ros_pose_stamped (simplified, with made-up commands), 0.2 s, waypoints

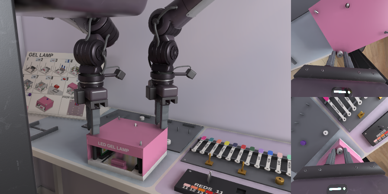R 365 23 105, 0 1 -100, -51 -86 -1, 26. L 207 143 106, -1 0 -100, -34 -94 0, 26. Base. Camera -205 -376 375, 75 61 -27, 63 -78 1
right_pose: {position: {x: 0.3653, y: 0.0233, z: 0.1051}, orientation: {x: -0.964, y: 0.267, z: -0.001, w: 0.003}}
right_gripper: {position: 0.0258}
left_pose: {position: {x: 0.2073, y: 0.1434, z: 0.1059}, orientation: {x: 0.985, y: -0.173, z: -0.007, w: 0.000}}
left_gripper: {position: 0.0260}
base: {forward: 0.0000, left: 0.0000, turn_left: 0.000}

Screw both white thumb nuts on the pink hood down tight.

right_pose: {position: {x: 0.3648, y: 0.0231, z: 0.1055}, orientation: {x: -1.000, y: 0.017, z: 0.000, w: 0.002}}
left_pose: {position: {x: 0.2066, y: 0.1434, z: 0.1053}, orientation: {x: 0.998, y: 0.070, z: -0.007, w: 0.002}}
base: {forward: 0.0000, left: -0.0001, turn_left: 0.000}
